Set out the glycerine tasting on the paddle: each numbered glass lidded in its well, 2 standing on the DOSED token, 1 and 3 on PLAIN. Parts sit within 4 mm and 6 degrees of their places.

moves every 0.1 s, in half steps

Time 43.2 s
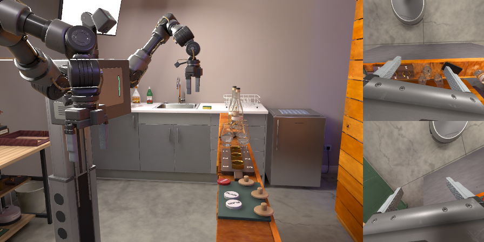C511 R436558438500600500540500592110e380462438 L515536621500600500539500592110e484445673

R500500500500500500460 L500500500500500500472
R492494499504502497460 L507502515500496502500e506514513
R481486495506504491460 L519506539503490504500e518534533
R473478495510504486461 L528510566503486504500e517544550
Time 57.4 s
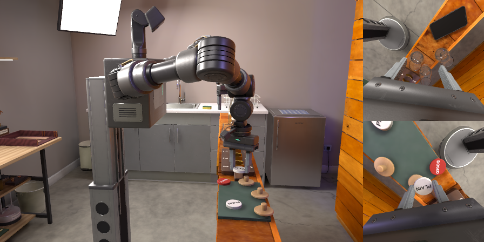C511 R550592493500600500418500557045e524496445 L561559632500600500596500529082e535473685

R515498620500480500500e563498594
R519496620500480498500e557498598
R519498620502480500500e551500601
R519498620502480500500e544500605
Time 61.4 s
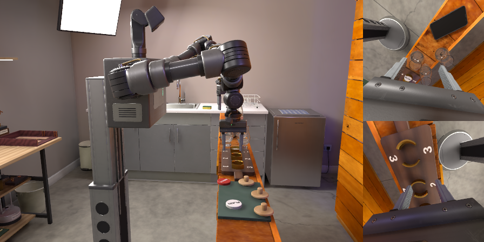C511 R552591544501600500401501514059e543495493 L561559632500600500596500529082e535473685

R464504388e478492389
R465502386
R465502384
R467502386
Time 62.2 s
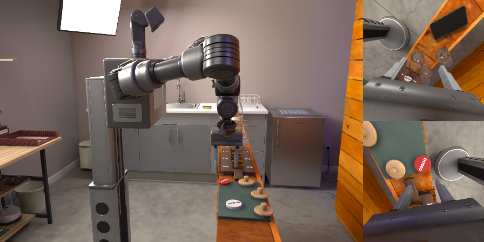C511 R539592499500600500401500514059e526494450 L561559631500600500596500529082e535473685

R477518426
R486520456
R494516481
hold
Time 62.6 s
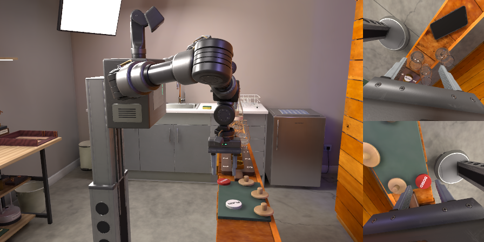C511 R536595491500600500401500514059e520497440 L561559631500600500596500529082e535473685

hold
hold
hold
R500516500
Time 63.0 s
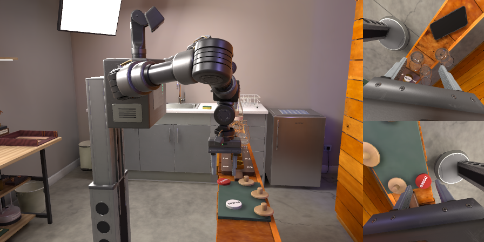C511 R536595491500600500401500514059e520498440 L561559632500600500596500529082e535473685

R500530500
R500538500
R500534500
R498524500
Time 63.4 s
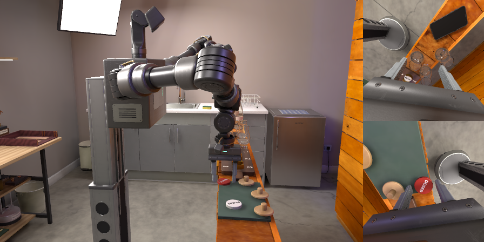C511 R536602491500600500401500514059e521503440 L561559632500600500596500529082e535473685

R498512500
hold
R500500500
R500498500500502500460
R500500500500502500460
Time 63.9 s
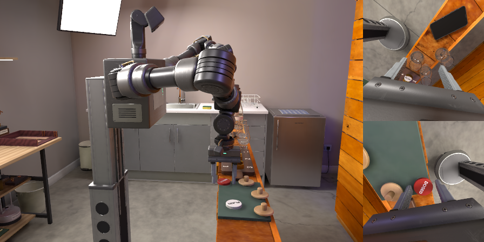C511 R536603491500600500401500514058e521504440 L561559632500600500596500529082e535473685

R500500500500500500460
R500500500500500500460
R500498500500500500490
R500486500500500500490
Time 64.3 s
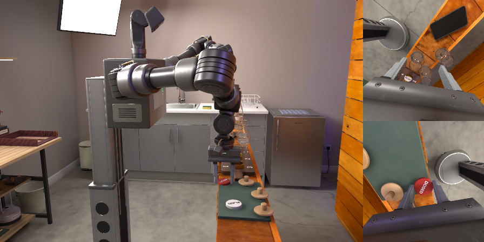C511 R536603491500600500401500514045e521504440 L561559632500600500596500529082e535473685

R502470504500500500490
R511454529e514460525
R521448558e532454549
R530460585e549464575
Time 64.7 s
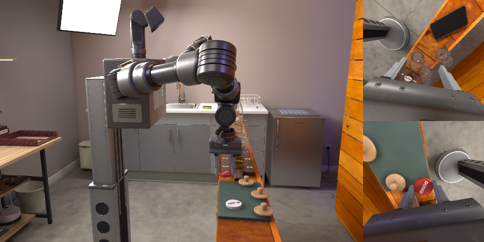C511 R538595496500600500401500514045e524497445 L561559631500600500596500529082e535473685

R537478600e556482588
R540490608e557494596
R540494606e551498597
R538494604e543498596
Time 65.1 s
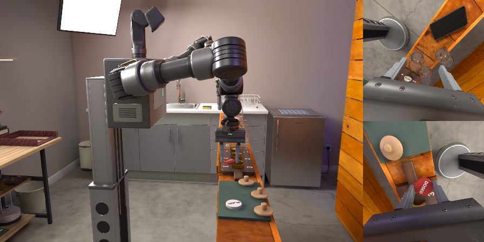C511 R546592517500600499401500514045e535495464 L561559632500600500596500529082e535473685

R538494606e539500602
R538494608e532500603
R540494608e526504605
R539498602e519506598
